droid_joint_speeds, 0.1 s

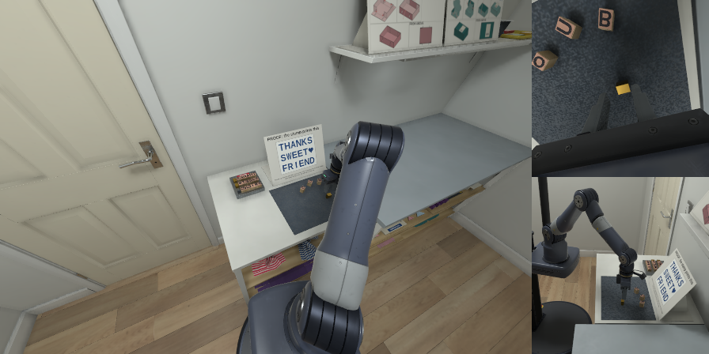R joints 28 50 71 0 59 -38, 529 -254 62, 0 0 -100, 17 -99 0, 35. Torso joints 475. Base. Camera 22 139 702, 70 -11 -70, -16 -99 0

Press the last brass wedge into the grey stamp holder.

[0.00, 0.00, 0.00, 0.00, 0.00, 0.00, 0.69, 0.000, 0.000, 0.000, 0.00]
